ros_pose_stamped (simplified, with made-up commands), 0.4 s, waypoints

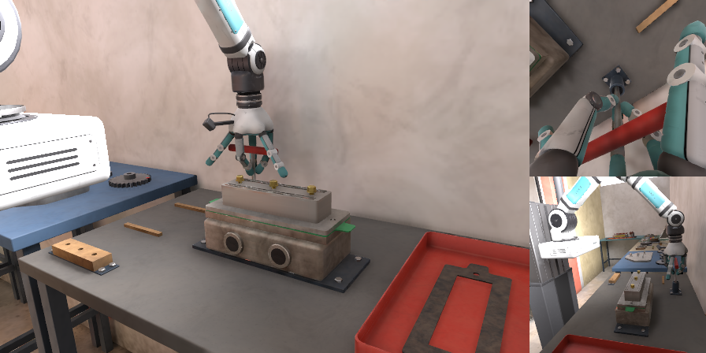R 635 27 114, 3 1 -100, 100 -3 3, 5, tips 0 -11 147, 111 -36 131, 7 8 147, -6 8 147, -112 -36 130. Camera -114 -528 350, 79 55 -27, 56 -83 -4
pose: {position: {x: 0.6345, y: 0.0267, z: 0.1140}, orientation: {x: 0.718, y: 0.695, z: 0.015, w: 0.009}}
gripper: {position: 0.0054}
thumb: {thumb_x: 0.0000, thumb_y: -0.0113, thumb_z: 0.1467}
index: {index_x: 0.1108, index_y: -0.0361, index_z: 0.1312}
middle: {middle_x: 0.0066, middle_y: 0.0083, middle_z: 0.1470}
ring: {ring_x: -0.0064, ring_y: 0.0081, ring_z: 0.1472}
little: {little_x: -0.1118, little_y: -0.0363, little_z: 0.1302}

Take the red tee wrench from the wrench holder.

pose: {position: {x: 0.6338, y: 0.0266, z: 0.1302}, orientation: {x: 0.718, y: 0.695, z: 0.016, w: 0.009}}
gripper: {position: 0.0000}
thumb: {thumb_x: 0.0000, thumb_y: 0.0047, thumb_z: 0.1367}
index: {index_x: 0.1016, index_y: -0.0332, index_z: 0.1390}
middle: {middle_x: -0.0025, middle_y: -0.0037, middle_z: 0.1380}
ring: {ring_x: 0.0016, ring_y: -0.0019, ring_z: 0.1382}
little: {little_x: -0.1008, little_y: -0.0328, little_z: 0.1389}
